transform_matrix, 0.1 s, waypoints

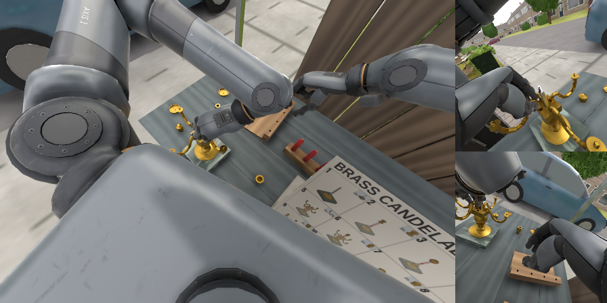R 459 13 233, -18 21 -96, 35 93 14, 17, tips 17 30 124, 25 64 125, 6 64 124, -13 40 67. L 277 207 200, 1 37 -93, 82 -53 -21, 3, tips 17 -37 123, 24 -57 124, 6 -55 125, -14 -43 56. Base. Head 30 65. Camera 102 30 584, 36 21 -91, 50 -87 0
right matrix: -0.918 0.352 -0.184 0.459 0.312 0.926 0.212 0.013 0.245 0.137 -0.960 0.233; gripper: 0.017; thumb: 0.017 0.030 0.124; index: 0.025 0.064 0.125; middle: 0.006 0.064 0.124; ring: -0.013 0.040 0.067
left matrix: 0.565 0.825 0.008 0.277 0.763 -0.526 0.375 0.207 0.313 -0.206 -0.927 0.200; gripper: 0.003; thumb: 0.017 -0.037 0.123; index: 0.024 -0.057 0.124; middle: 0.006 -0.055 0.125; ring: -0.014 -0.043 0.056
base: 0.000 0.000 0.000
head: 0.522 1.143

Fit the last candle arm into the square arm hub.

right matrix: -0.915 0.359 -0.183 0.458 0.319 0.923 0.214 0.014 0.246 0.138 -0.959 0.233; thumb: 0.016 0.030 0.123; ring: -0.013 0.040 0.066
left matrix: 0.574 0.819 0.009 0.278 0.758 -0.535 0.374 0.208 0.311 -0.208 -0.927 0.198; gripper: 0.000; thumb: 0.018 -0.054 0.116; index: 0.023 -0.045 0.119; middle: 0.006 -0.048 0.121; ring: -0.013 -0.042 0.056
head: 0.519 1.143
